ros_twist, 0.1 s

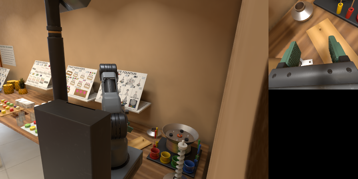R 450 121 136, 61 -58 -54, -72 -70 -5, 66. Base. Camera -481 -359 727, 86 42 -28, 44 -90 4

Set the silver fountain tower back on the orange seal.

twist: {linear: {x: -0.046, y: 0.193, z: -0.040}, angular: {x: -0.27, y: -0.31, z: 1.11}}
gripper: {position: 0.066}
cmd_vel: {linear: {x: 0.000, y: 0.000}, angular: {z: 0.00}}
